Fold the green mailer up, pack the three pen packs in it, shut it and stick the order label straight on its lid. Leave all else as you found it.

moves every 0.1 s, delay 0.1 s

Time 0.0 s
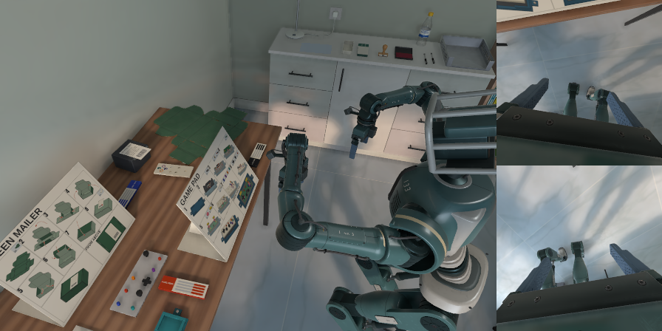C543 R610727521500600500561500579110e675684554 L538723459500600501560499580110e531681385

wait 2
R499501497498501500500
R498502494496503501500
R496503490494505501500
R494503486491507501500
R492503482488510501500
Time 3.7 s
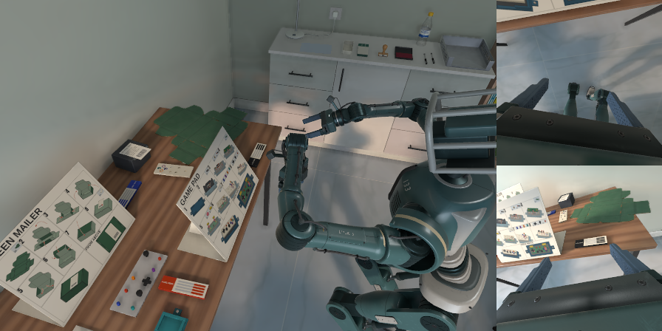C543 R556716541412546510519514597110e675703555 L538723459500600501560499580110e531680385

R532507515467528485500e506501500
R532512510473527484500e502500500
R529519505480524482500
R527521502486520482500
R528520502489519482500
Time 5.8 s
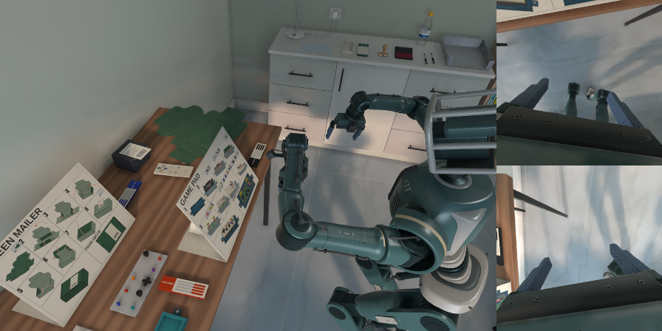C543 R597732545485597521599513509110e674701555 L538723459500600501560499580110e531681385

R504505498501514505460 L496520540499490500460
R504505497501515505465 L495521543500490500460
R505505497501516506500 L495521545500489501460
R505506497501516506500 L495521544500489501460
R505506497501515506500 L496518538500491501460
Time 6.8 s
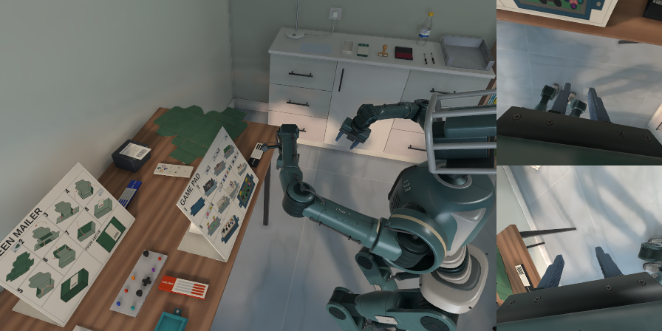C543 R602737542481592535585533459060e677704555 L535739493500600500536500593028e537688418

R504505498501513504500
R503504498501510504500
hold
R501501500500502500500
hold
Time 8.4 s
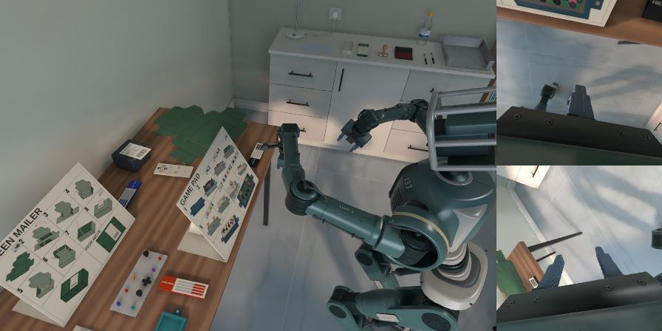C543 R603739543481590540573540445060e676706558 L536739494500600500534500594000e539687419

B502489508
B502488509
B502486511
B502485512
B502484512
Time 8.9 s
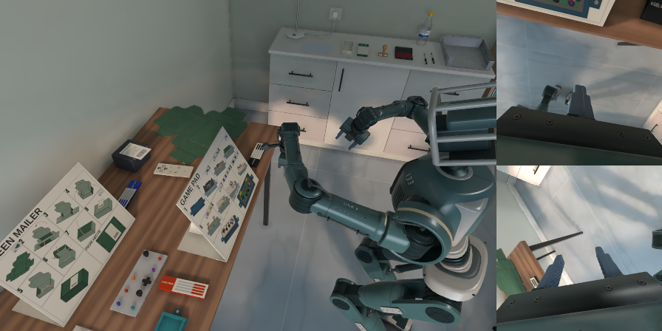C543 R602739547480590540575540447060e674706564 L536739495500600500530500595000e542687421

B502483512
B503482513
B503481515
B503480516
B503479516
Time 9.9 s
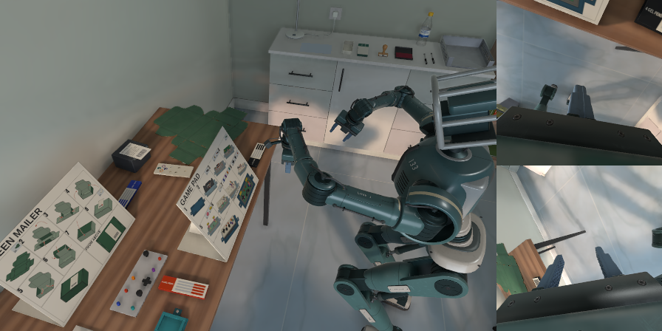C543 R598739561475590537580540456060e668706585 L538739502500600500519500598000e553687428

B504473521
B504472521
B504471522
B505470522
B505470523
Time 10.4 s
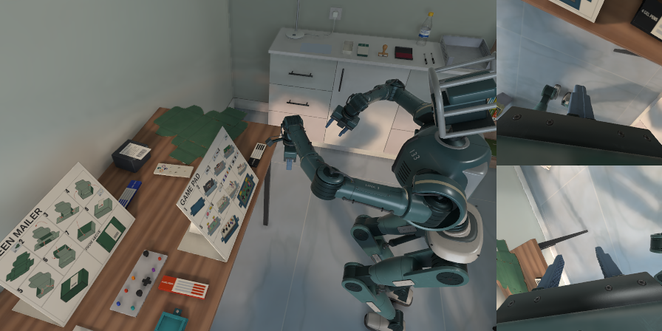C543 R594739570473590535584540463060e662706600 L540739506500600500511500599000e560687434

B505469524
B505468525
B505467525
B505466526
B505465526
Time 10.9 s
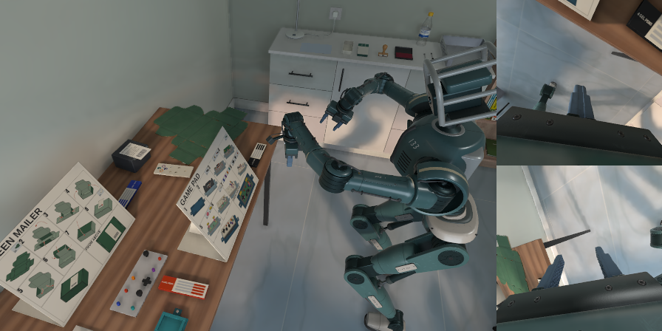C543 R588739579469590532587540471060e654706615 L540739511501600500502500600000e567687441

B506465526
B506465527
B506464528
B506463528
L500500500500500501500 B506463528
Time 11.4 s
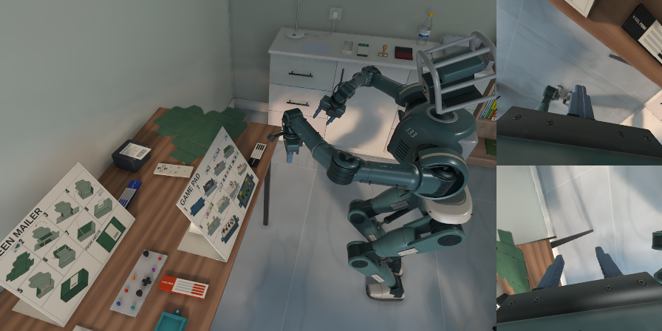C543 R581739590466590529589540480060e643706632 L541739517501600500492500600000e574687449

B506463528
B506462529
B506461530
B506460530
B506460530
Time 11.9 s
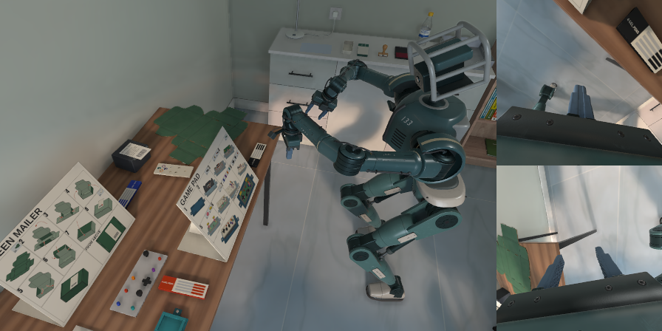C543 R573739600463590525591540490060e629706648 L540739523500600500481500598000e581687459

B507460531
B507460531
L500500500 B507459531
B506460530
B506459531
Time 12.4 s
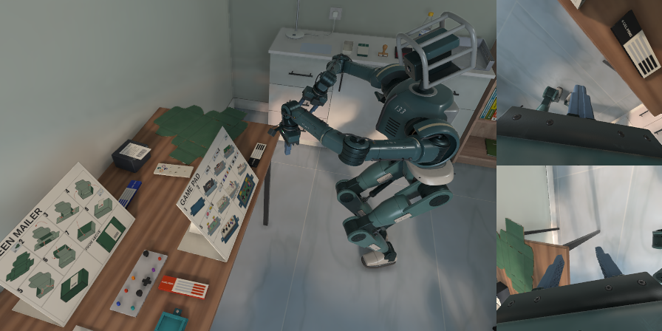C543 R563739610461590521592540500060e613706664 L539739529500600500470500595000e587687471

B507459532
B507458532
B507459531
B507458531
B507459531
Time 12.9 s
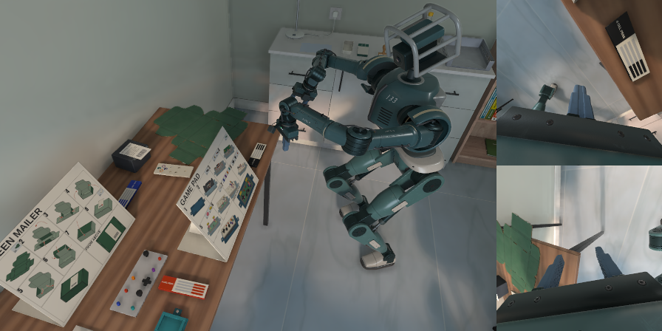C543 R551739618459590516591540511060e595706678 L537739536500600500458500591000e592687483

B506459532
B506459532
B507458532
B507458531
B507458531
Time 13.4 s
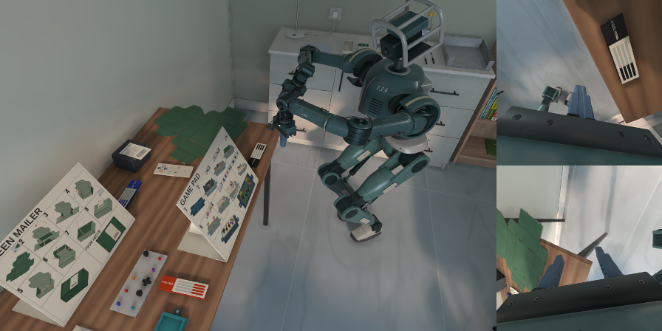C543 R539739625457590511589540522060e575706690 L535739542500600500448500585000e595687496

B507459532
B507459532
B506459531
B506460530
B506460530
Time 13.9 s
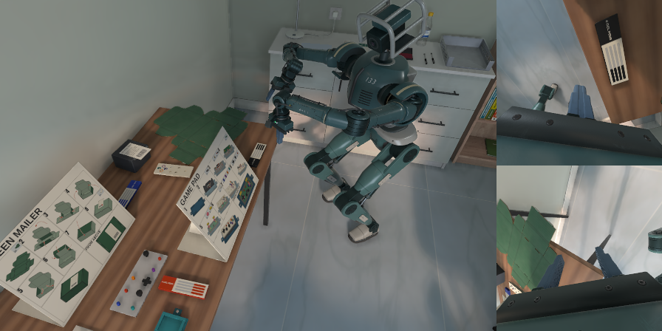C543 R525739631456590506586540532060e553706700 L532739548500600500438500579000e597687510

B507460530
B507460530
B507461530
B506462530
B506462529
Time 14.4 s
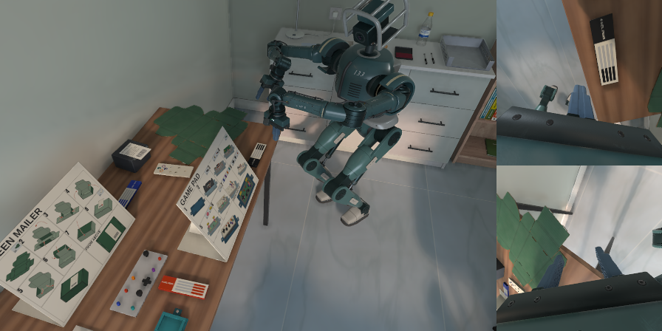C543 R512739635456590501582540542060e532706707 L528739553500600500430500571000e597687522

B506462529
B506463528
B506464528
B505464528
B505464527
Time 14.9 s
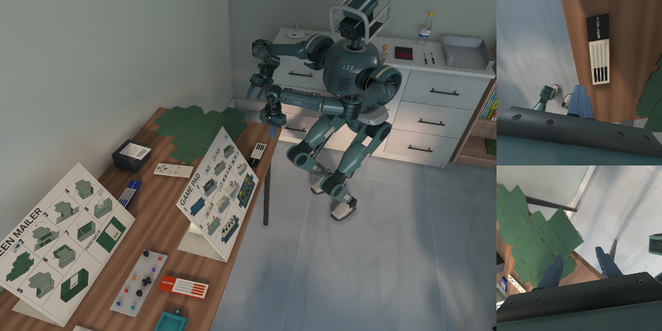C543 R499739637456590496577540550060e511706710 L524739557500600500422500563000e596687534

B505464526
B506466526
B506467526
B505468525
B505468524
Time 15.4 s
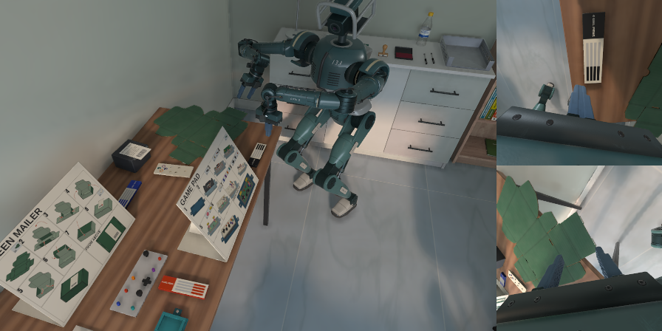C543 R487739638456590491571540558060e492706712 L520739561500600500416500555000e594687545

B505469523
B505469523
B504470523
B504471522
B504472521
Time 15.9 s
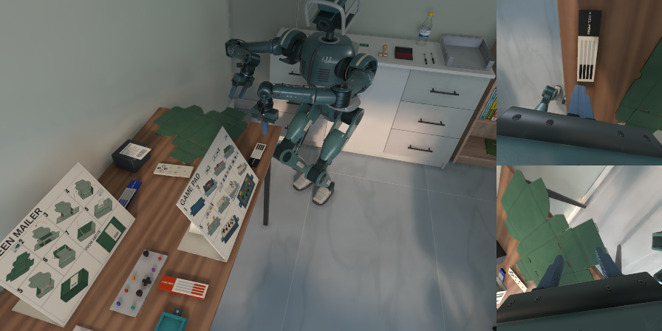C543 R477739638457590488566540564060e474706712 L516739564500600500412500547000e591687555

B504473520
B504474520
B504475519
B504476518
B504477518
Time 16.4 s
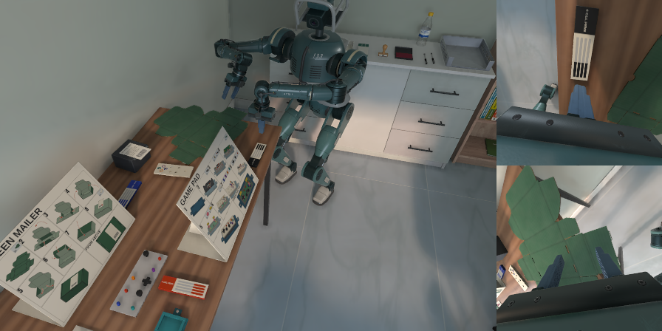C543 R468739637458590484561540568060e460706711 L512739566500600500409500541000e587687563

B503478517
B503479516
B503480515
B503481514
B502482514
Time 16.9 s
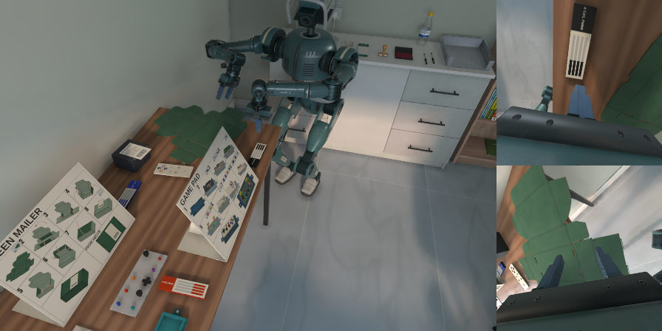C543 R460739636459590482557540572060e447706709 L509739567500600500406500535000e584687569

B502483513
B502484512
B502486511
B502487510
B502488509
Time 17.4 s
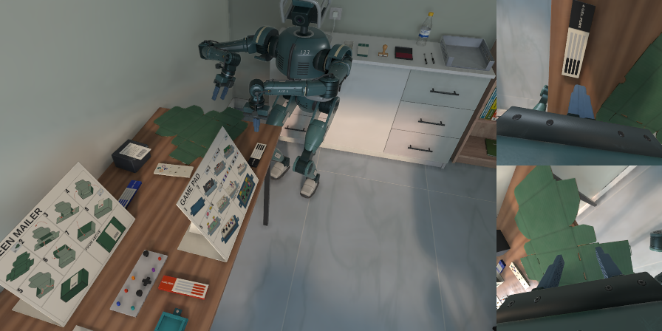C543 R455739634460590480553540575060e438706707 L507739569500600500405500531000e582687574

B502489508
B502490508
B501491507
B501492506
B501494504
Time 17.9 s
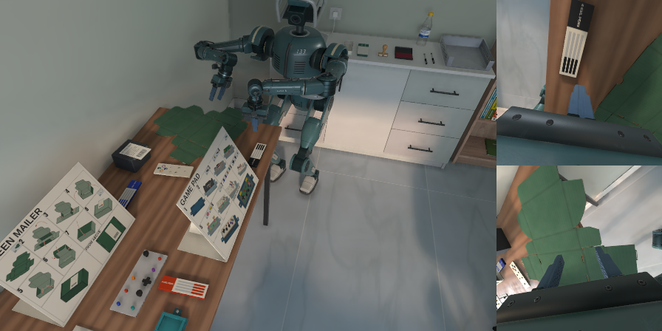C543 R452739633461590479551540576060e433706705 L505739569500600500404500528000e580687577

B501495504
B500496503
B500497502
hold
hold
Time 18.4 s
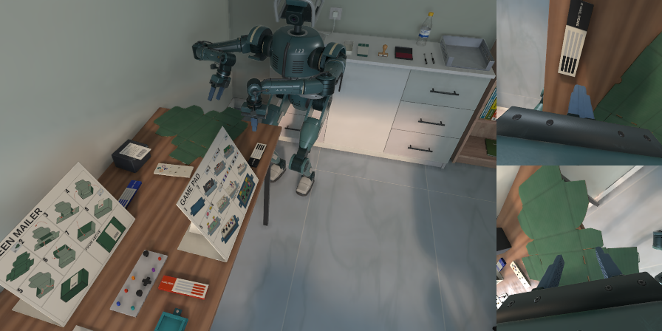C543 R450739633461590478550540577060e430706705 L504739570500600500404500527000e579687578

hold
R500511504496500502500
R499523507493500504500
R499528508492499505500
R499525507492499505500
R500515505
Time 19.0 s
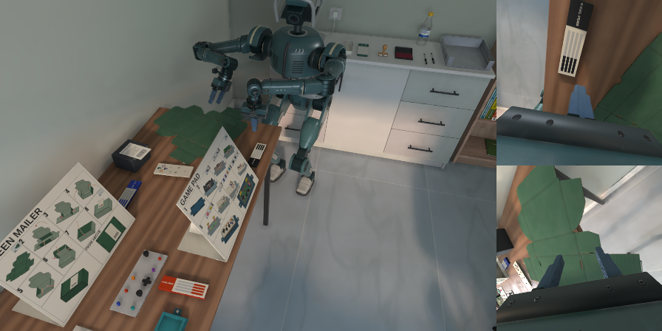C543 R450747635457585471547549573060e430710711 L504739569500600500404500527000e579687578

R500505502
hold
R500500500
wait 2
R496519498496501502500
R493536495493501504500
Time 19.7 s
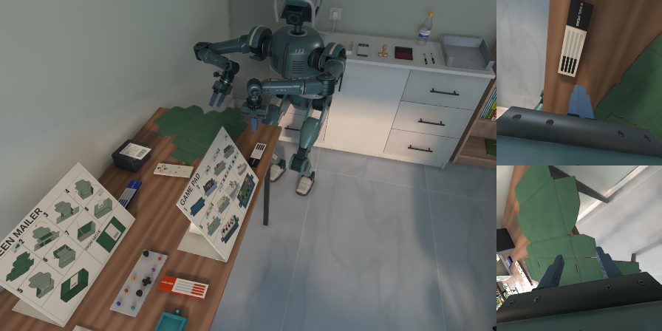C543 R450751637455583468546553572060e430711714 L504739569500600500404500527000e579687578

R490534492
R490520490498500501486
R494506494
R499495500500500500475
R501489502e498492500
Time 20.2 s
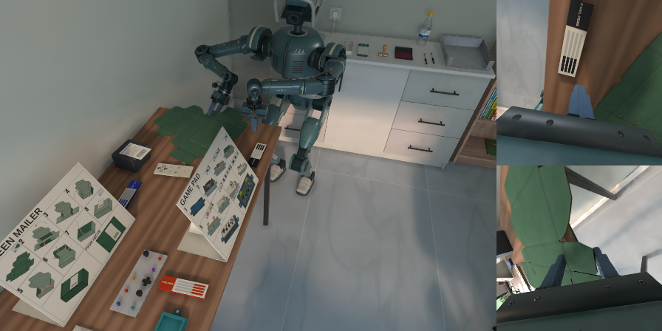C543 R445764633451579463544559568048e432716716 L504739569500600500404500527000e579687578

R501488502500500500480
R500488501
R499488499500500500476
R498489497
R498492497
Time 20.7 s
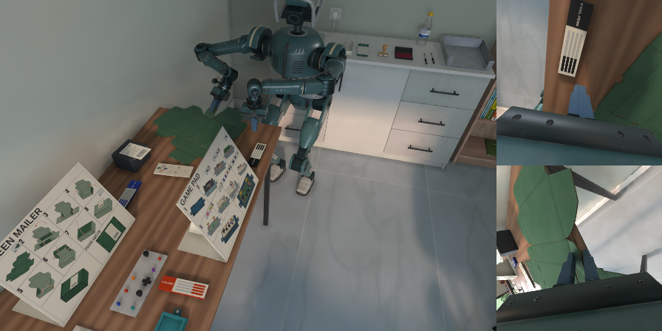C543 R446757634451579463544559568012e431713716 L504739569500600500404500527000e579687578

R499498498
R498499498
hold
hold
hold
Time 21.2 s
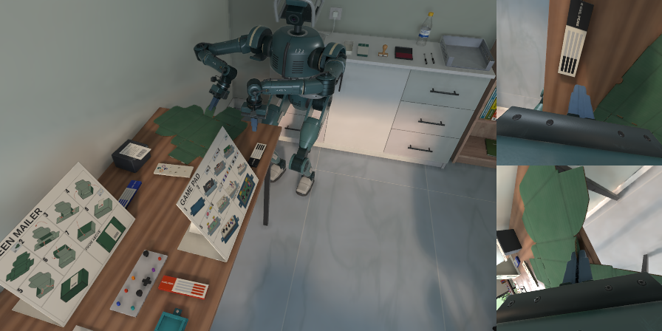C543 R445755632451579463544559568002e431712715 L504739569500600500404500527000e579687578

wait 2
R497500502500497499500
R493500504501494499500
R489500506501491499500
R484500506502488499500
R480500507502485499500
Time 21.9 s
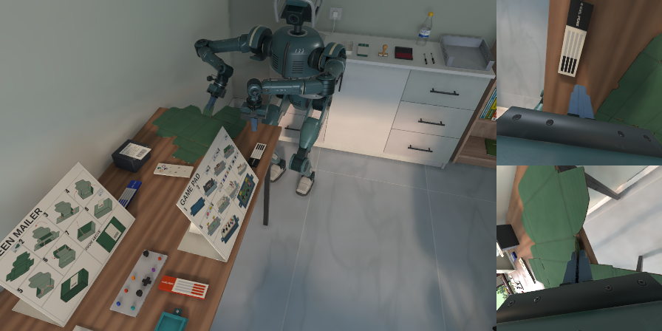C543 R441755634456580459537558573002e431710722 L504739569500600500404500527000e579687578

R478499506502483500500
R477499505502482500500
R477499503503482500500
R477499500503481500500
R478499497502481500500
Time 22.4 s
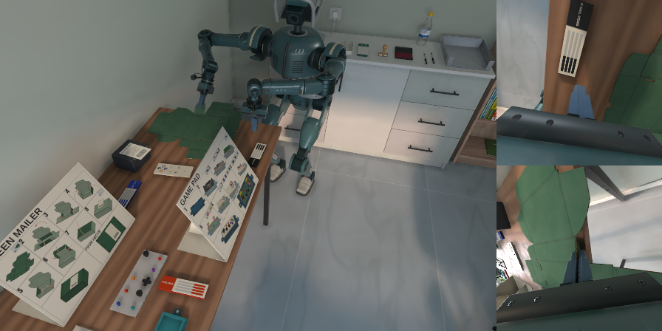C543 R429754637472583451512554584002e434703737 L504739569500600500404500527000e579687578

R479499495502481501500
R481499494503481501500
R483500491503481501500
R485500489502481501500
R487500488502481502500
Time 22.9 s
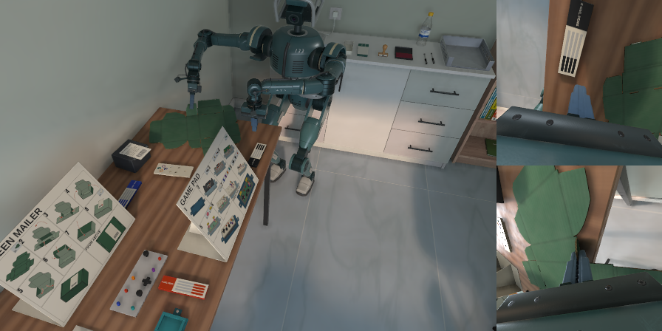C543 R419754634491585448481550585002e434703737 L504739569500600500404500527000e579687578

R488499486503481502500
R490499484503481502500
R493500482502481502500e495504473
R495500481502482503500e496504472
R497500480502482503500e497504470
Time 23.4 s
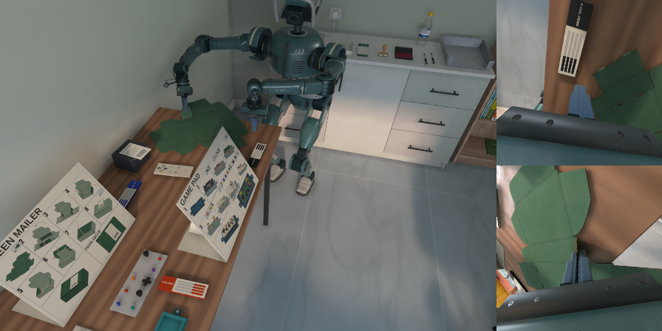C543 R413754626507587451452545575002e431706726 L504739569500600500404500527000e579687578

R500499478502482502500
R503499477501483502500
R506499477501483503500
R509500476501483503500
R511500475501484503500
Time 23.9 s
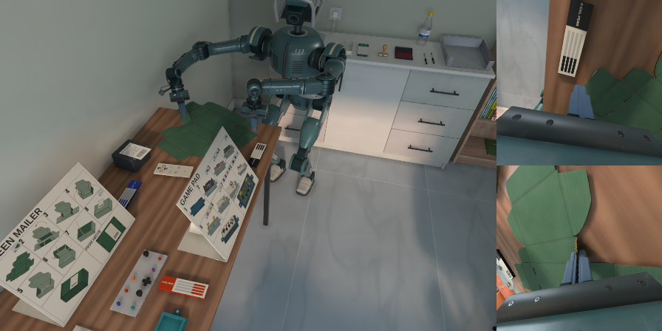C543 R414754614519589459428541556002e430708708 L504739569500600500404500527000e579687578

R513499474501484503500 L500502500
R516499473501485503500 L499513500
R518500473501486503500 L498525501
R518500474501487503500 L497530501
R517500478501489502500 L497528501
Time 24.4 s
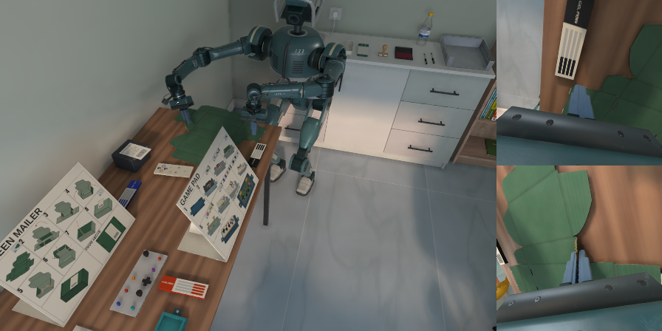C543 R421753600525591468413536534002e433708689 L504746570500600500404500527000e578689578

R514500483500492502500 L498518501
R510500488500495501500
R505500494
R502500498499499500500
hold
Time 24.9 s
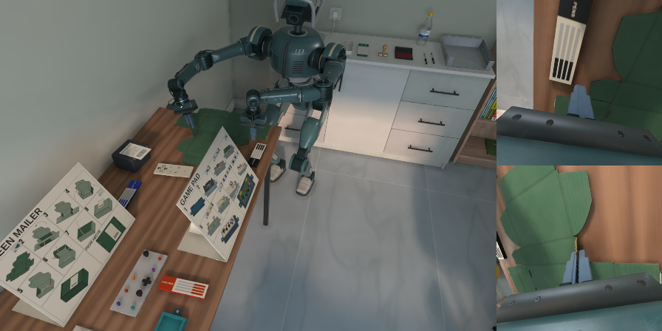C543 R427753592527592471409534525002e437708678 L503752570500600500404500527000e578694578

hold
hold
R499500496 L497510500500499500500
R498501493 L494519500
R498501492 L494522501
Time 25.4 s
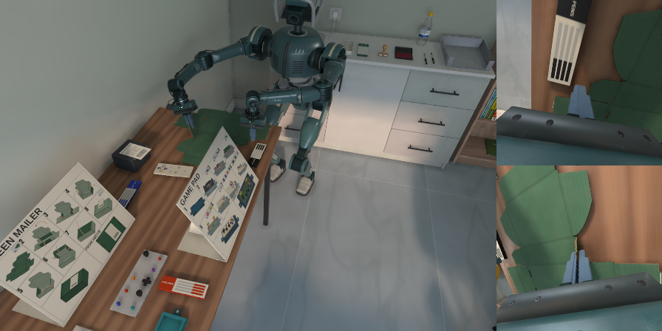C543 R426753592527592471409534524002e437708678 L502755570500600500403500526000e577694578

R498500494 L496518501e495507501
L498514501e497504501
L499511501e498503500
Re499498500
hold
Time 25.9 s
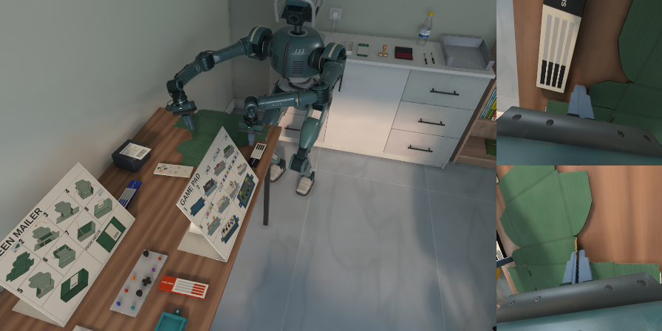C543 R426754590527592471409534524002e439708675 L501761570500600499403500526000e575698579

hold
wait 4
R499501499 L499508501
R499501498
hold
hold
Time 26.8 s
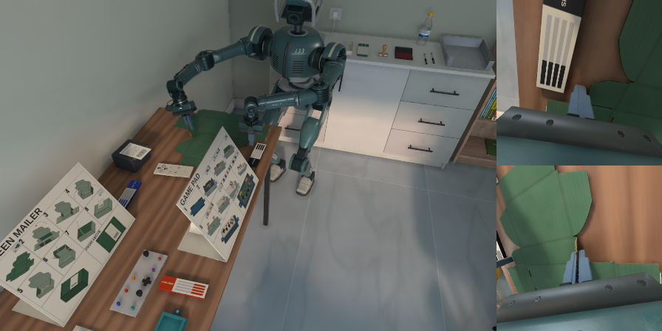C543 R426754590527592471409534524002e439707675 L501761570500600500403500526000e574697579

hold
R501501499 L493506504
R502502499 L488503506
R502502499 L487501506501500501500
L492499504
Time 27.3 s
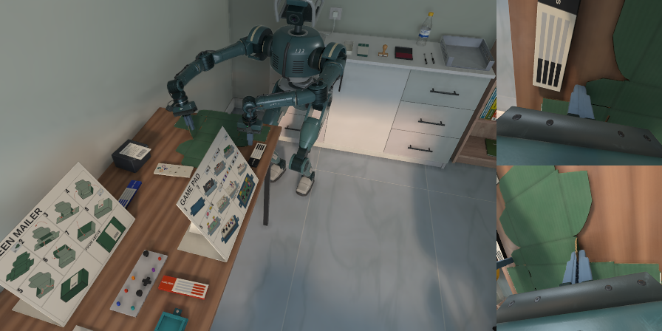C543 R426754589526592471409534524002e439707675 L499761571501600500403501526000e573697580

L494495503
L495490503
L494488503
L493487503
L493486503
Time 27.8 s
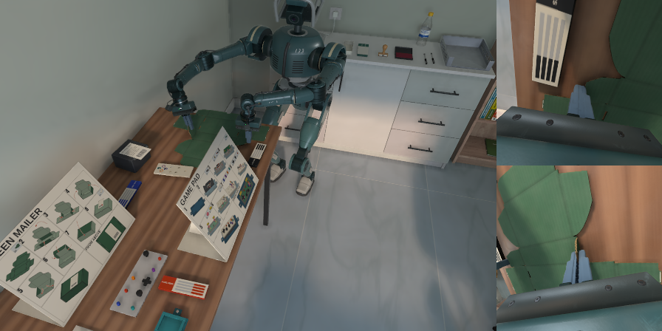C543 R425754590525592471409533524002e439707675 L497758572501600500403501525000e571696581

R504502498 L493487502
R503502498 L499496501500500501500
R502502499 L506507500
L510516499
L508518498
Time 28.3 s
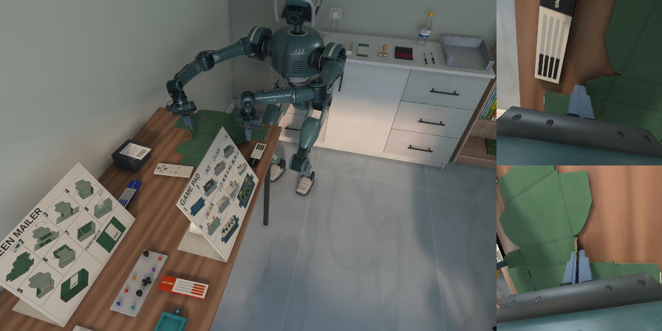C543 R426754589527592471409534524002e439707675 L498756572500600500403500525000e571695581

L501515500501500501500
L494508501501500503500
L491497502502500508500
L488486502503500513500
L484477504502500512500
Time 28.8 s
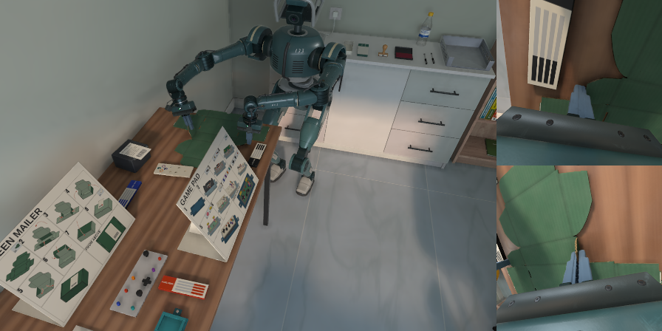C543 R425754590526592471409534524002e439707675 L497760572493600502404493525000e575699579

L478474505501500507500
L473479507501500502500e478487509
R503502498 L471488507500500499500e470492513
L472496506500500503500e476500511
R501502499500500500500e500500499 L472504507502500508500
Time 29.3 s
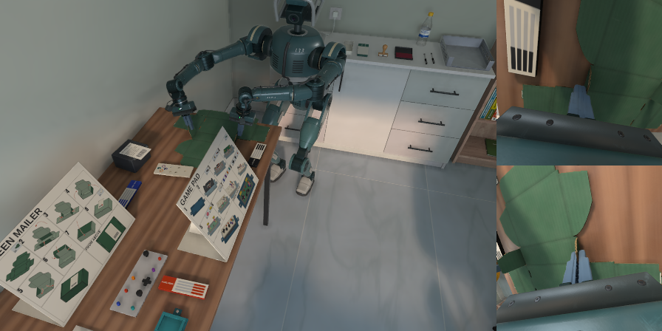C543 R425754589527592471409534524002e439707675 L485749575485599504404485525000e569695582

L474512506502500509500
L478516505502500508500
L485520504502500508500
L492518502501500508500
L497515501501500506500
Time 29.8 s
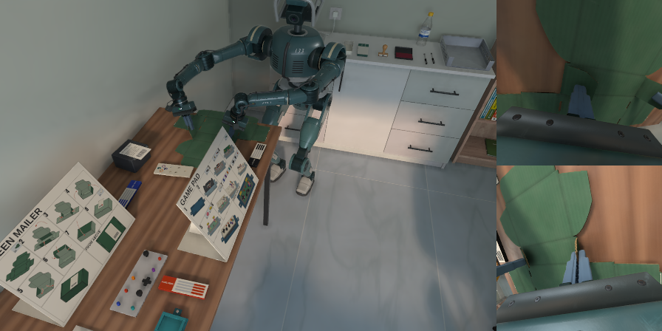C543 R426754589527592471409534524002e439706674 L474757578470595508408469524000e564700584

R500501500500500500514 L498512500501500504500
R502500499 L499509500501500502500
R505499498500500500525
R508498496502500500500 L500509500
R512497495504499499517
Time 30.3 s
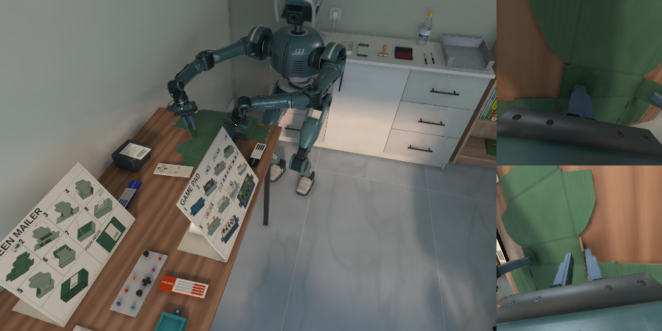C543 R427753589527592472409534524027e439706674 L474759578465593509410464524000e567703583

R516498495506497499500
R519499496507497498500
R518502497508497497500
R516506498508497496500
R514509498507497497500
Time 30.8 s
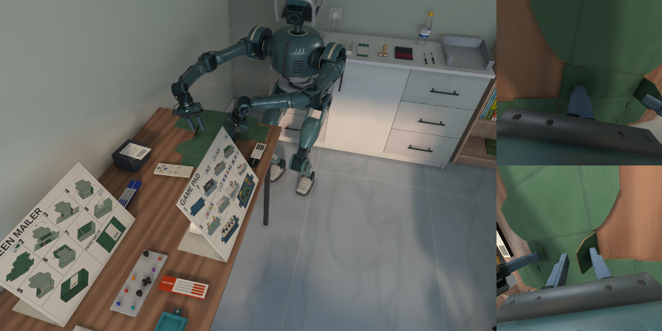C543 R436753587532594484409535524040e443705666 L474759578465593509410464524000e567704583

R511512498505498498488
R506513499
R500513500501500499474
R496512500
R495512500500500500478
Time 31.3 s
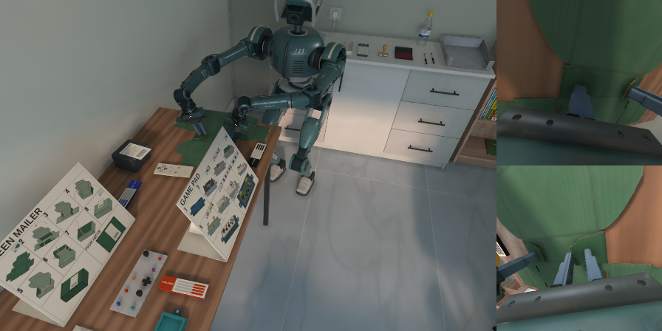C543 R440758586535593491410536524017e448707661 L474759578465593509410464524000e567704583

R492512501
R492514501
R494513500
hold
hold
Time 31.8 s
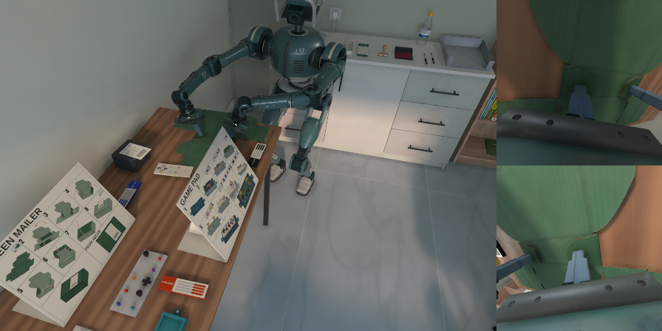C543 R437760587536593490410537524000e449707660 L474759578464593509410463524000e567704583

hold
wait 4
R488498502501500504500 L507495497500500496500
R480485503502500507500 L516483495499500493500
R471478507502501508500 L528477493499500493500
R466477512501500508500 L537479497498500493500
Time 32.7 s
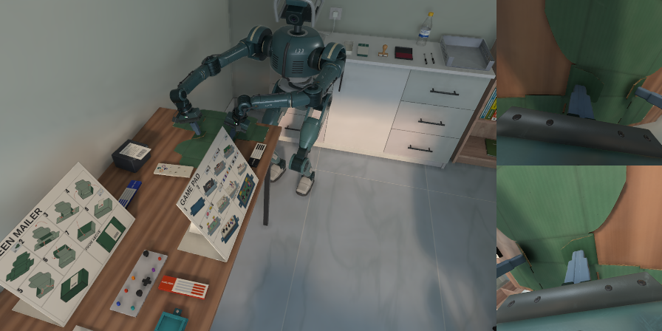C543 R433758588532594492409533524000e449705660 L476756577469595508408468524000e568701582

R470489521501500507500 L536490507498500493500
R481499530501500507500e468498538 L528499520499500493500
R488503537501500507500e467503549 L525503529499500493500e514492497
R493504542502500507500e471503550 L525505534499500493500e508490497
R495505546502500507500 L525505538499500492500
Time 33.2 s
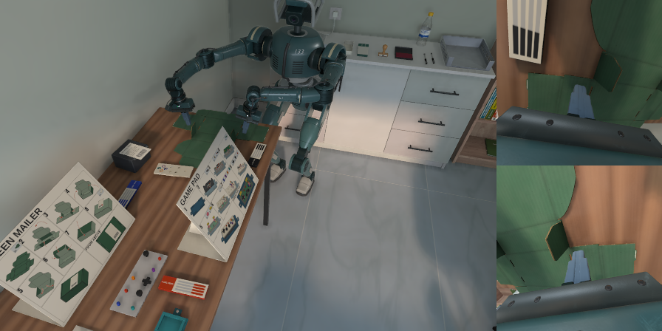C543 R421752601519598494405520525000e439702673 L493751583480598505405480525000e579696577

R496506547502500507500 L525506540499500492500
R495506547502500507500 L524505540499500493500
R495506547502500507500 L525506540499500492500
R496506542502500506500 L522506536499500493500
R497505535502500505500 L518504530499501494500e494495502
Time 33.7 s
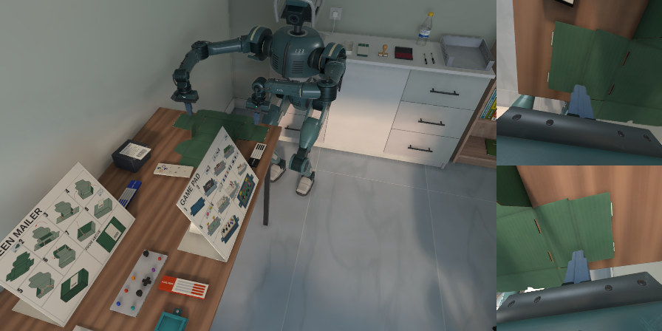C543 R419755626505600498404505526000e430703701 L508754603494600502403494525000e581693577

R498507524501500503500 L513506520499501496500e494497502
R499512511 L506512510500500498500e496503501
R501517502 L500517503
R501517499 L498517500
R501512499 L499513500
